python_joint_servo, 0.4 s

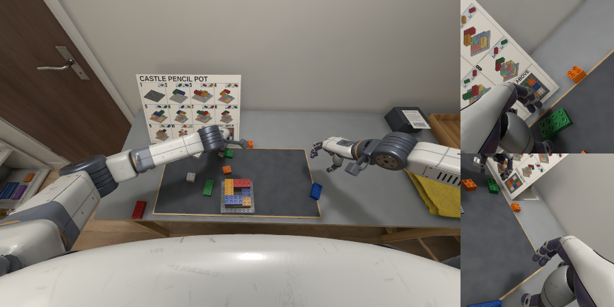R joints 77 86 -108 120 60 -28 18, 426 -337 142, 0 0 -100, 87 49 0, 55, tips 14 12 125, 24 81 126, 6 82 125, -10 40 66, -22 39 59. L joints 48 24 -77 96 19 -70 64, 540 18 71, -1 1 -100, -98 19 1, 55, tips 14 -12 124, 24 -81 125, 6 -81 125, -10 -40 66, -21 -39 59. Torso joints 760. Base. Head -1 58. Camera 120 -1 697, 53 -1 -85, -2 -100 0
right.servo_j([1.338, 1.505, -1.886, 2.102, 1.053, -0.486, 0.308])
right.gripper.move(0.055)
right.move_thumb(0.014, 0.012, 0.125)
right.move_index(0.024, 0.081, 0.126)
right.move_middle(0.006, 0.082, 0.125)
right.move_ring(-0.010, 0.040, 0.066)
right.move_little(-0.022, 0.039, 0.059)
left.servo_j([0.835, 0.411, -1.343, 1.675, 0.333, -1.221, 1.111])
left.gripper.move(0.055)
left.move_thumb(0.014, -0.012, 0.124)
left.move_index(0.024, -0.081, 0.125)
left.move_middle(0.006, -0.081, 0.125)
left.move_ring(-0.010, -0.040, 0.066)
left.move_little(-0.021, -0.039, 0.059)
torso.move(0.760)
base.move(0.000, 0.000, 0.000)
head.move(-0.020, 1.010)

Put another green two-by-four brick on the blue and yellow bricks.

right.servo_j([1.337, 1.504, -1.887, 2.101, 1.052, -0.486, 0.308])
right.move_thumb(0.014, 0.011, 0.125)
right.move_index(0.024, 0.082, 0.126)
right.move_middle(0.006, 0.081, 0.125)
left.servo_j([0.826, 0.410, -1.346, 1.633, 0.322, -1.170, 1.096])
left.move_thumb(0.015, -0.011, 0.124)
left.move_ring(-0.010, -0.040, 0.065)
